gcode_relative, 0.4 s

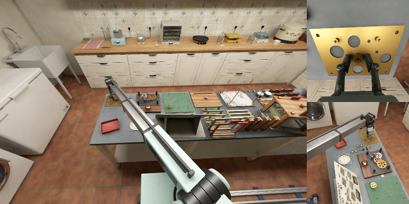R 891 530 23, 0 0 -100, 0 100 0, 42. Base. Head -2 48. Camera 34 167 900, 67 -3 -74, -4 -100 0

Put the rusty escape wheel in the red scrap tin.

G91 G1 X-1.6 Y-17.0 Z75.4 A0.0 B0.0 C0.0 S25.7
